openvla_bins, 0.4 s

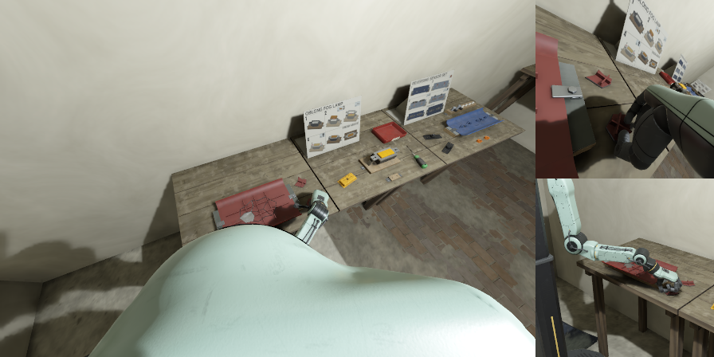R 257 143 1006, 5 46 89, 44 -81 39, 6, tips 22 38 129, 24 75 131, 8 53 90, -14 49 79. Camera 929, 0 -54 -84

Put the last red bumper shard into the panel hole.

128 129 130 128 128 128 6 128 131 128 128 125 128 128 128 128 128 128 128
